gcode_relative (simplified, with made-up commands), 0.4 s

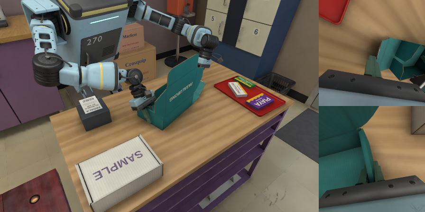R 606 -129 25, 47 2 -88, 2 -100 -1, 14. L 598 252 60, 2 -38 -93, 3 -93 38, 0. Base. Camera 1073 -582 624, -53 57 -63, 74 67 0

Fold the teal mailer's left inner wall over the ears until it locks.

T1 G91 G1 X0.0 Y0.0 Z0.0 A0.0 B0.0 C0.0 S13.5
T2 G91 G1 X0.9 Y-27.8 Z26.3 A-3.9 B-0.1 C0.2 S40.4
